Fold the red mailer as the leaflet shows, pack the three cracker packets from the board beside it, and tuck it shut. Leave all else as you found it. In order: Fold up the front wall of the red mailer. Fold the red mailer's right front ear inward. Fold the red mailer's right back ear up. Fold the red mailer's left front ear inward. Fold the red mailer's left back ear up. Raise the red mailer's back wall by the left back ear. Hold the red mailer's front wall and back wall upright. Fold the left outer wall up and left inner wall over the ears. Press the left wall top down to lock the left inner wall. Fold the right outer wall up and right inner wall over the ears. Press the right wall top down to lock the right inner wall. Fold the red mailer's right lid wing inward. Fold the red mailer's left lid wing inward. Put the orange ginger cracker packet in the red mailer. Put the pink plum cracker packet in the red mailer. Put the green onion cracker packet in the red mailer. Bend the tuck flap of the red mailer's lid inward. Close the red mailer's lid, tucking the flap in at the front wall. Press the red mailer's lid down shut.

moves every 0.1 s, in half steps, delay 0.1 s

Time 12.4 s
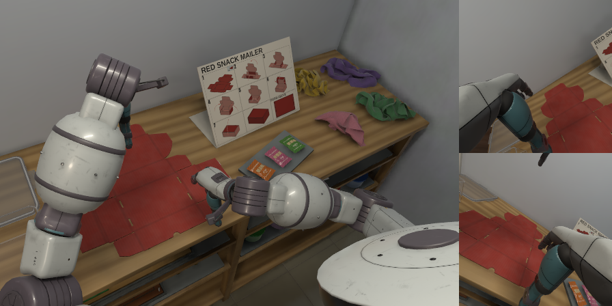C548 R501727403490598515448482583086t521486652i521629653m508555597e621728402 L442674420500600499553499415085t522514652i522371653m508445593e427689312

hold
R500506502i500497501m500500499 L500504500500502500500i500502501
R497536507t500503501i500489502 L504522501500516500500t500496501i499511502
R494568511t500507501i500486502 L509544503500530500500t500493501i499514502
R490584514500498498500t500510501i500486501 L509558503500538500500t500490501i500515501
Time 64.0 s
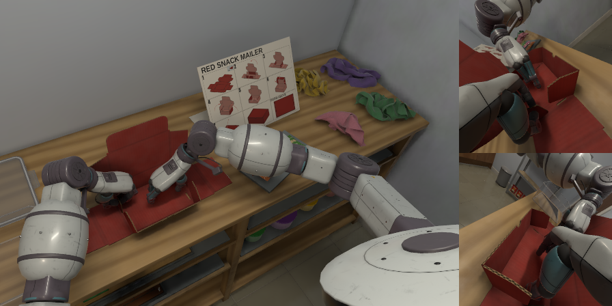C548 R469751424490599514417500445051t521509653i521607655m508554592e605705416 L436752413492599512416500446000t524454632i528436635m509444578e429718288

R502390498495504497500i500504500m500500501e499448522
R505394495493506497500t500498500e501448520
R511422506486514500500
R517452520476522502500
R522484525472528502500
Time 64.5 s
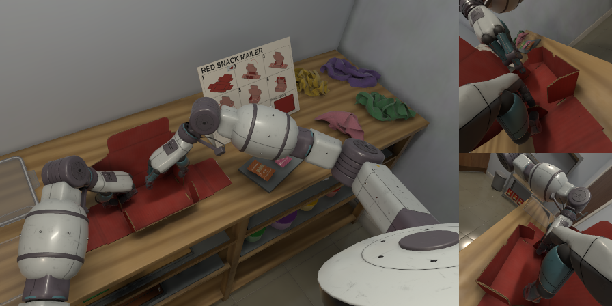C548 R471729424492599508413497451057t521505653i522611655m508554593e607695420 L436752413492599512416500446000t524454633i528436635m509444578e429718288

R523496529472528502500
R522504527472528502500
R520504527472528504500
R520506525472530504500
R522506527474530504500
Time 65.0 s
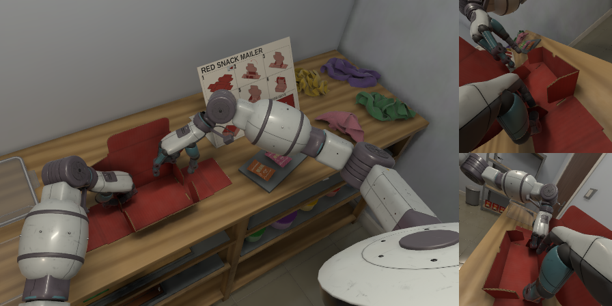C548 R477727430488598485404485477057t521505653i522611655m508554593e616700418 L436753413492599512416500446000t524454633i528436635m509444578e429718288

R522508527474528504500
R524508527474528502500e540512494
R522508525472528502500e539510492
R522506525472528504500e539512492
R522506525472528504500
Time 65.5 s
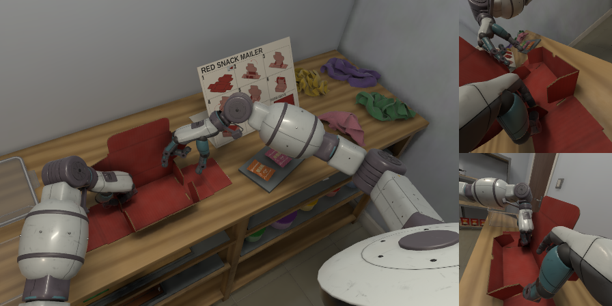C548 R482727435479592466402480507057t521505653i522611655m508554593e626703416 L436752413492599512416500446000t524454633i528436635m509444578e429718288

R524510525474528504500
R522504527474530504500
R522508525472530502500
R522508525472528504500
R524508523474528504500
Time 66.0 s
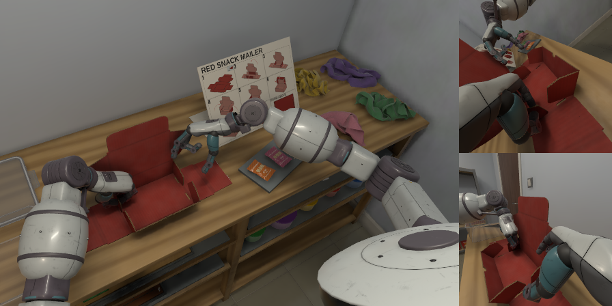C548 R488728441465580452409482537057t521505653i522611655m508554593e636707413 L436752413492599512416500446000t524454633i528436635m509444578e429718288

R524508523474528502500
R524506523474528502500
R524508525472528504500 Lt502484492i504518487
R524508523472530504500e541500488
R524508523472530504500e539496490
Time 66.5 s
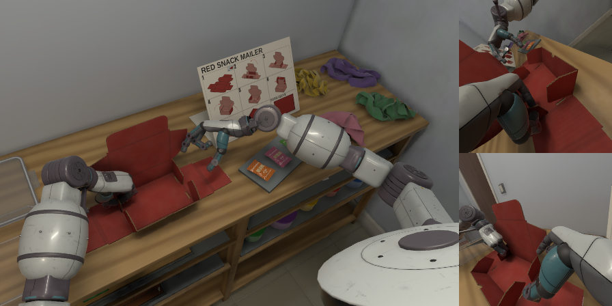C548 R494729446449566445422491562057t521505653i522611655m508554593e646708410 L436753413492599512416500446000t524454633i528436635m509444578e429718288

R521506521476526504500
R512506512484516502500
hold
hold
hold
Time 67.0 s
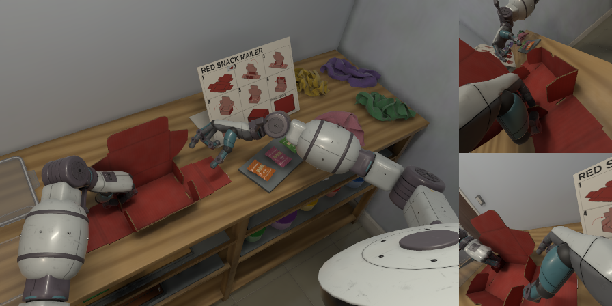C548 R497729449439557445433500574057t521505653i522611655m508554593e650708408 L436753413492599512416500446000t524455633i528436635m509444578e429718288

hold
R500502502
hold
R502500500
hold
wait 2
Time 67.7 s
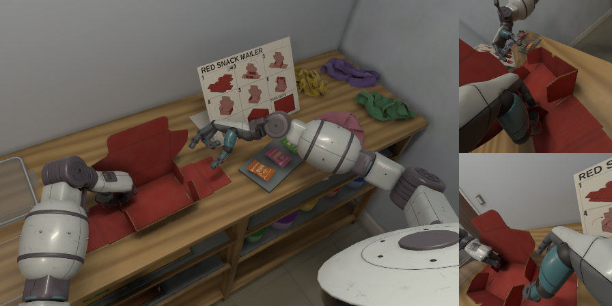C548 R497729449439557445432500574057t521505653i522611655m508554593e651707408 L436753413492599512416500446000t524455633i528436635m509444578e429718288

hold
Rt500494500i500508498m500502505
Rt498478497i503525492m498516528
Rt500463489i506537484m497557546
Rt500461481i507535482m497588536
Rt500472483i506522487m499590511
Rt500485487i503515489
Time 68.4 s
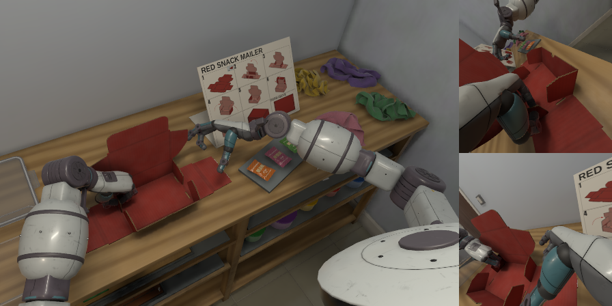C548 R497729449439557445432500574119t521465641i528649638m505621642e651708408 L436753413492599512416500446000t524455633i528436635m509444578e429718288

Rt501495494
Rt501497495m501507496
R498504500
R482528489t500499498m500501499
R462560474
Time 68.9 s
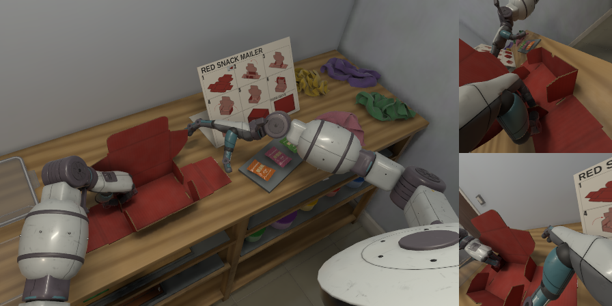C548 R497729449439557445432500574119t521456630i530660630m506660631e650708408 L436753413492599512416500446000t524455633i528436635m509444578e429718288

R448580464
R446576464
R452564463e467526493
R458550466
R463538467
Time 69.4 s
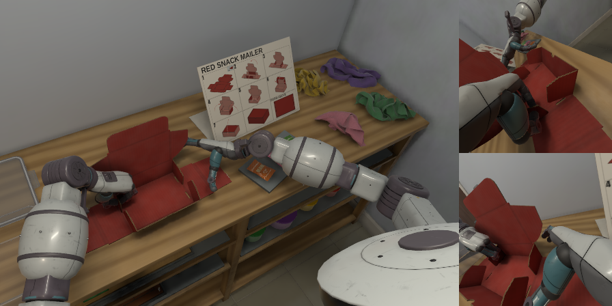C548 R484747439439557444432500574119t521456630i530660630m506660631e641717406 L436753413492599512416500446000t524455633i528436635m509444578e429718288

R462538465
R474526478
R489512492
hold
hold
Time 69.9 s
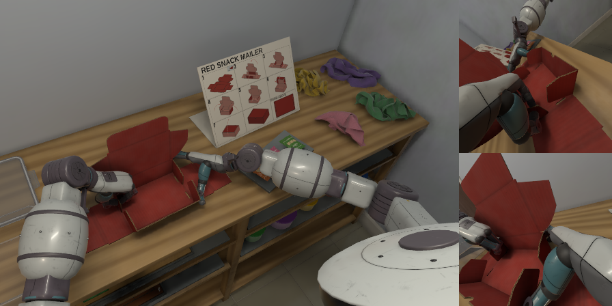C548 R478752434439557445432500574119t521456630i530660630m506660631e637720405 L436753413492599512416500446000t524455633i528436635m509444578e429718288

Rt500501501i500499501m500499501
R498502502500502500500t500505504i500495505m500496505
R498502502500504500500t500507508i500492508m500492508
Rt500511510i500490510m500490510
R498502502500504500500t501511509i500489510m500489510
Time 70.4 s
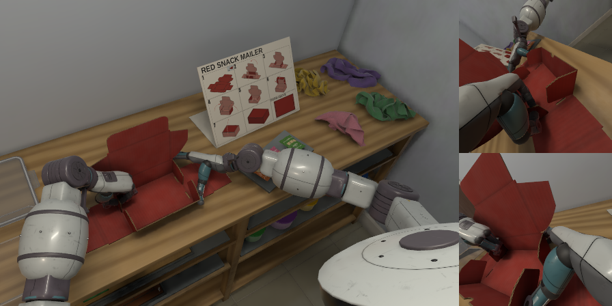C548 R479752434439557446433500575119t520461636i530653637m506653639e638720405 L436753413492599512416500446000t524455633i528436635m509444578e429718288

Rt501508507i500488509m500489509
R496502501500504500500t502500499i500493505m500494503
R494502501500506500500t501503500i500499499m500500498
Ri500502497m500503496
R496502501500504500500t501506505i500499500m500500499
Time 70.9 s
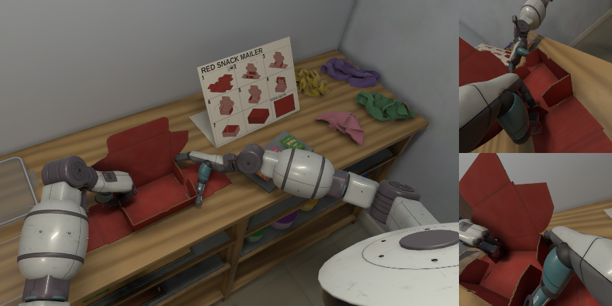C548 R479752435437557447436500577119t520463637i530644643m506646644e638720405 L436753413492599512416500446000t524455633i528436635m509444578e429718288

R496502501500504500500m500498501
Rt501505504m500498502
R496502501500504500500t501504502
R496502503500506500500
Rt501505502i500498501m500498501
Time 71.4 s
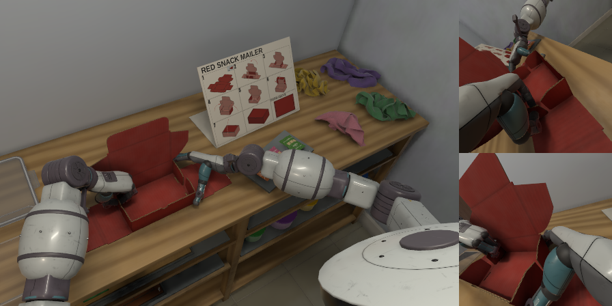C548 R479752435436557449438500578119t520469642i529642645m506644645e639720404 L436753413492599512416500446000t524455633i528436635m509444578e429718288

Rt502506502i500496502m500497501 Lt502484493i504518486
Rt502506503m500497502
Rt501507503i500496503m500497502
R498502502500500500500t501507503i500496502m500497502 L498502502500500500500
Rt501509504i500495503m500497502
